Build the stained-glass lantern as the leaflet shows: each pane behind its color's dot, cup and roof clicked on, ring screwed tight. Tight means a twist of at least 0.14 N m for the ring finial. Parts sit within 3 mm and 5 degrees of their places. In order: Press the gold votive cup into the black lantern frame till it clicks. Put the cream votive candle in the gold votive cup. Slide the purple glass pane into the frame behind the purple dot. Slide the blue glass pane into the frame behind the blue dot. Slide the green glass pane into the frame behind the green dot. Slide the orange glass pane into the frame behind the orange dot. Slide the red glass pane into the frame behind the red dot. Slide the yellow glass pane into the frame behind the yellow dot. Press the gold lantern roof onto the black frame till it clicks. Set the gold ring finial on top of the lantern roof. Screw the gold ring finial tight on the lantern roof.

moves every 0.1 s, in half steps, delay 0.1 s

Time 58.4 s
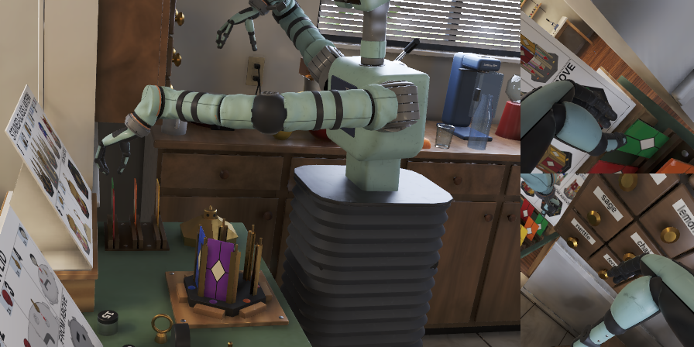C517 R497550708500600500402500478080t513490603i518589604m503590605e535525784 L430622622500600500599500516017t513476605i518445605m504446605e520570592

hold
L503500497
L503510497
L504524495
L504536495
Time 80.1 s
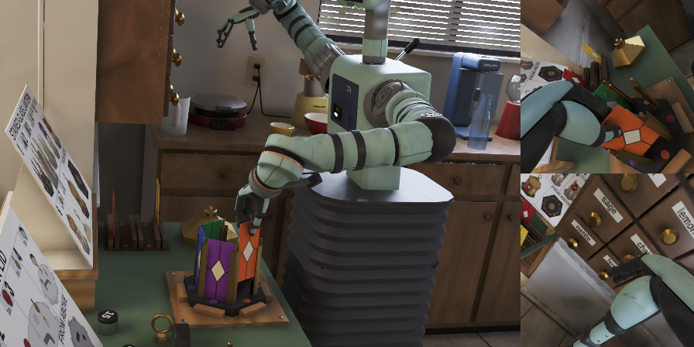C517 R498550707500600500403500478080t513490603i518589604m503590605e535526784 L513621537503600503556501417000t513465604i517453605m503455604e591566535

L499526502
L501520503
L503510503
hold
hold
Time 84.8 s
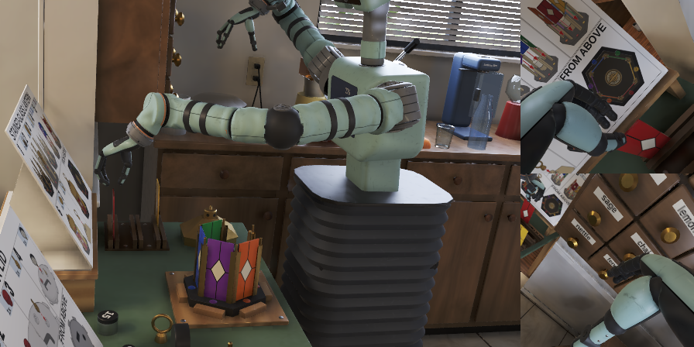C517 R497550708500600500402500478080t513490603i518589604m503590605e535526784 L434622602500600500599500515017t513475604i518445606m503446605e526574576

hold
hold
L504510499
L504526499500498500500
L503536499
L503540499502500501500
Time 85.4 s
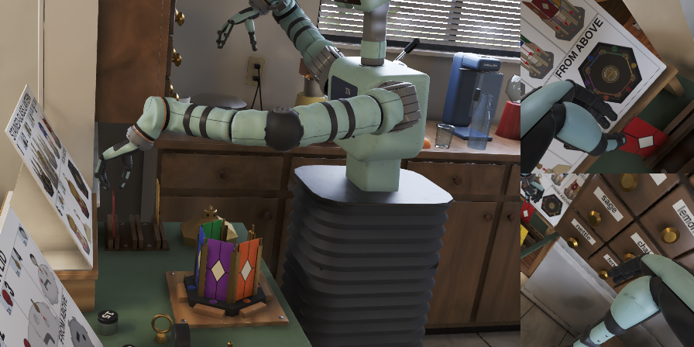C517 R497550708500600500402500478080t513490603i518589604m503590605e535526784 L434626602500600500599500516017t513475604i518445606m503446605e526577577

L504532499
L504522499500500500500
hold
L503500499
hold
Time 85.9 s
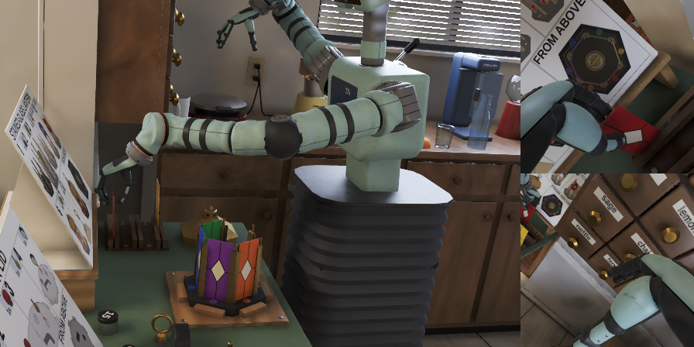C517 R497550708500600500402500478080t513490603i518589604m503590605e535526784 L435633602500600500599500516017t513475604i518445606m503446605e527580578

hold
Lt500497500i500502500m500503500
Li501503500
hold
Lt500496500i500503499m500503500
Lt500496500i500504499m500503500
Lt500496500m500503500
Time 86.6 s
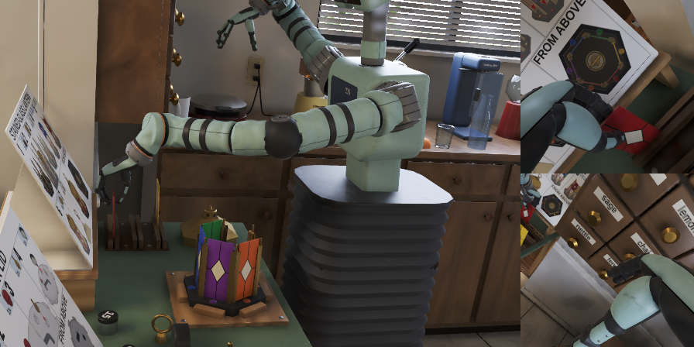C517 R497550708500600500402500478080t513490603i518589604m503590605e535526784 L435633602500600500599500516009t513472604i518449605m503450605e527580578

Lt500495499i500503500m501504499
Lt501494499i500503500m501504499
Li500503499m500504499
Lt501496499i499504499m500503499
Lt500494499i499505498m500504498
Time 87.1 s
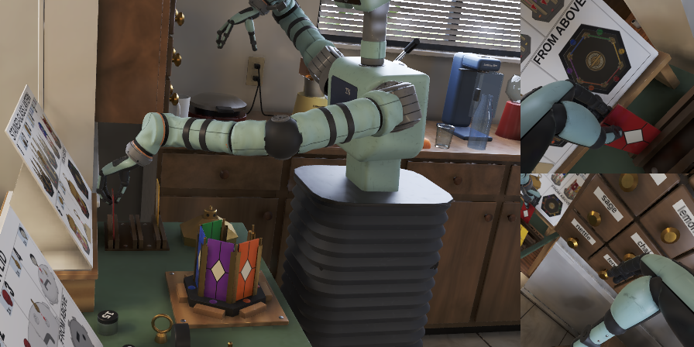C517 R497550708500600500402500478080t513490603i518589604m503590605e535526784 L435633602500600500599500516000t514466604i518453605m503454605e527580578

Lm500505498
L504494501t500493498i500505498m500505497
L502480501t500491497
L503460499m501505497e497476497
L505442497t499491496
L513426494
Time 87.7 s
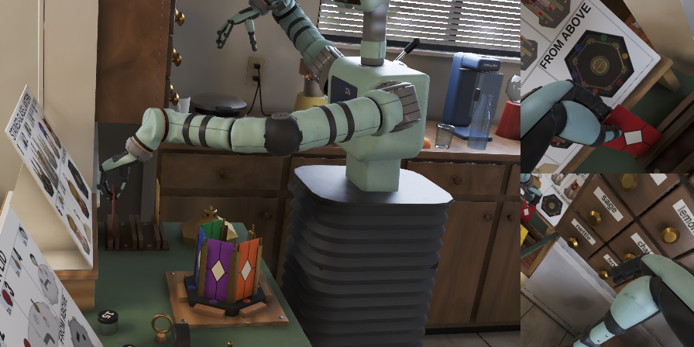C517 R497550708500600500402500478080t513490603i518589604m503590605e535525784 L435628602500600500599500516000t513466605i518454604m504455604e526575576

L531420483
L551418469
L567426457
L577436452
L583446448
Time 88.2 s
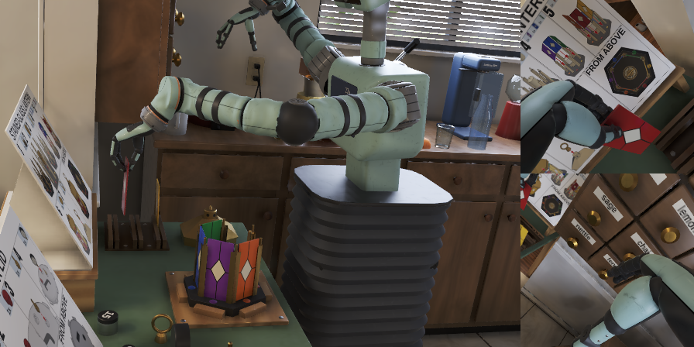C517 R497550708500600500402500478080t513490603i518589604m503590605e535526784 L446608595499600500599501516000t513466604i518454604m504456604e537566560

L586450447
L588456445
L588460445
L591464444
L591468444
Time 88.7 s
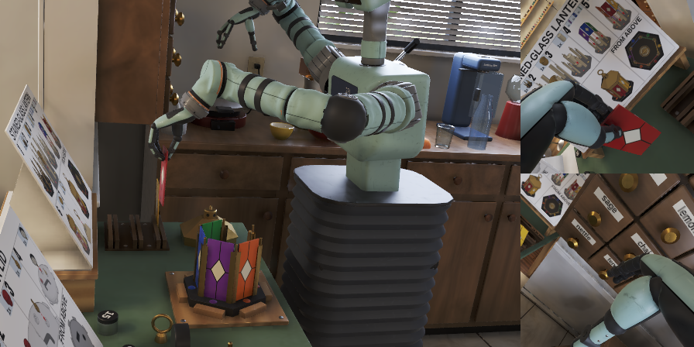C517 R497550708500600500402500478080t513490603i518589604m503590605e535526784 L467597582499600500599501516000t513466604i518454604m504456604e554559546

L593472443
L593474443
L593476443
L593482443
L593488443
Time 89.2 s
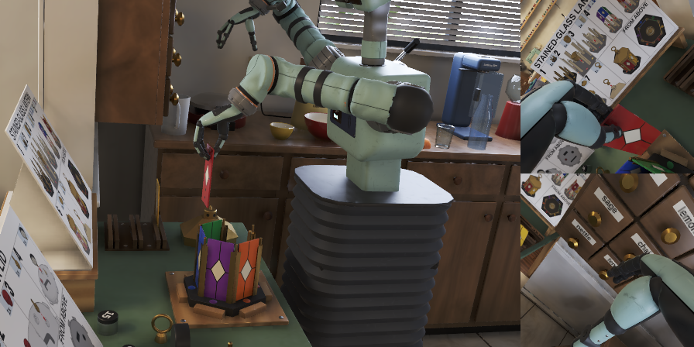C517 R498550707500600500402500478080t513490603i518589604m503590605e535526784 L494590565499600500599501516000t513466604i518454604m504456604e589547537

L591492444
L582502450
L568512460
L545518473
L523520487
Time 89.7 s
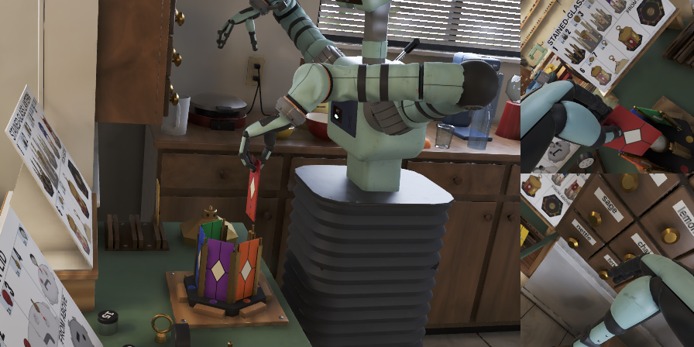C517 R498550707500600500402500478080t513490603i518589604m503590605e534525784 L515591552499600500599501516000t513466604i518454604m504456604e611535543

L511512493
hold
hold
L501496503
L501498503500502500500
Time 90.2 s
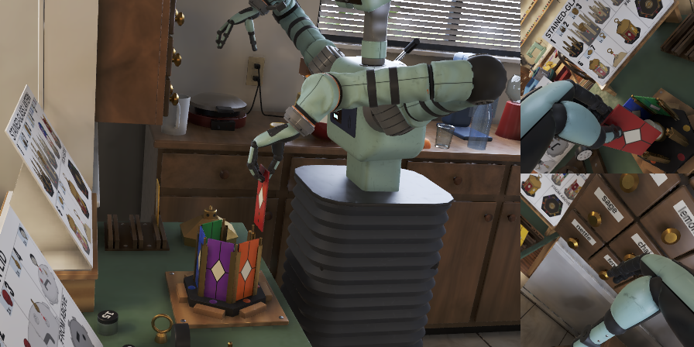C517 R497550707500600500402500478080t513490603i518589604m503590605e534525784 L517594550500600500599500516000t513466604i518454604m504456604e612534544

L502500501502504501500
L502502501504506501500
L502504501504506501500
L502508501502506501500
L501516503502504501500
